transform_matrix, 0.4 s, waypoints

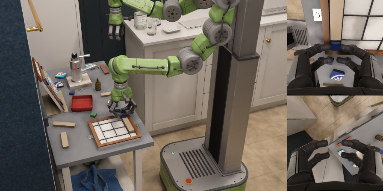R 421 -322 175, 0 0 -100, 47 88 0, 30, tips 18 -23 130, 18 23 131, -18 23 131, -18 -23 131. L 513 164 21, -1 0 -100, 100 7 -1, 18, tips 18 17 131, 18 -17 132, -18 -12 130, -18 12 130. Base. Camera 812 1578 1049, -23 -81 -54, -96 28 -1
right matrix: -0.885 0.466 -0.002 0.421 0.466 0.885 -0.003 -0.322 0.000 -0.003 -1.000 0.175; gripper: 0.030; thumb: 0.018 -0.023 0.130; index: 0.018 0.023 0.131; middle: -0.018 0.023 0.131; ring: -0.018 -0.023 0.131
left matrix: -0.072 0.997 -0.006 0.513 0.997 0.072 0.005 0.164 0.005 -0.006 -1.000 0.021; gripper: 0.018; thumb: 0.018 0.017 0.131; index: 0.018 -0.017 0.132; middle: -0.018 -0.012 0.130; ring: -0.018 0.012 0.130
base: 0.000 0.000 0.000

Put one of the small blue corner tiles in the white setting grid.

right matrix: -0.887 0.462 -0.007 0.421 0.462 0.887 0.005 -0.322 0.008 0.001 -1.000 0.175; gripper: 0.029; index: 0.018 0.023 0.130; middle: -0.018 0.023 0.130
left matrix: -0.081 0.997 -0.005 0.513 0.997 0.081 -0.005 0.164 -0.004 -0.005 -1.000 0.019; gripper: 0.020; thumb: 0.018 0.018 0.131; index: 0.018 -0.019 0.132; middle: -0.018 -0.014 0.130; ring: -0.018 0.014 0.130
